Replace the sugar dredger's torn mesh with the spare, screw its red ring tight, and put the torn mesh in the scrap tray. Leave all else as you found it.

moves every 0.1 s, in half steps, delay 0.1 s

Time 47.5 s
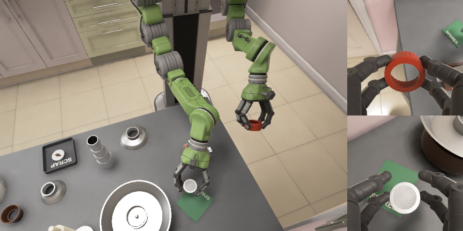C555 R510687309484574434403500524038t518473647i518527647m482530647r482469647e490650421 L566665357501579439402489484040t519527646i518472645m482472645r482528645e565644468

R533434560503460499500r500512498e486512536 Li505544477m505544477r505458480e499498497
R527438566500460500500m500489497r500512497 Li505544477m505544477r505458480
R519442571500460500500r500513497 Li505544477m505544477r505458480
R511452582500460500500m500488497r500514497 Li505544477m505544477r505458480
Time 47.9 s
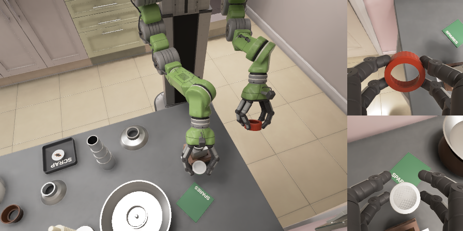C555 R518674321503574433400501496038t518473647i518527647m482530647r482469647e486653430 L566665357501579439402489484040t519527646i518472645m482472645r482528645e565643468

R502466589500462500500r500514497 Li505544477m505544477r505458481
R494490587500468500500m500487497 L498498503i505544477m505544477r505458481
R492514571500476500500r500515496 Li505544477m505544477r505458480
R493528549500484500500m500486496r500516496 Li505544477m505544477r505458480
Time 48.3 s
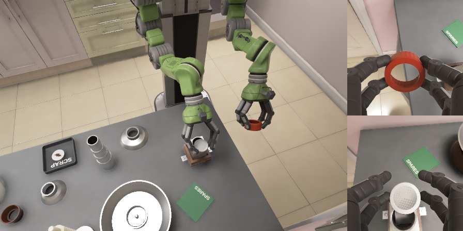C555 R519667338520573435404500470038t518473647i518527647m482530647r482470647e480657442 L566665358501579439402489484040t519527646i518472645m482472645r482528645e565643468

R495528525m500485496 Li505544477m505544477r505458480
R499520511r500516496 Li505544477m505544477r505458480
Rm500484496r500517496 Li505544477m505544477r505458480
R499502502500498500500 Li505544477m505544477r505458480
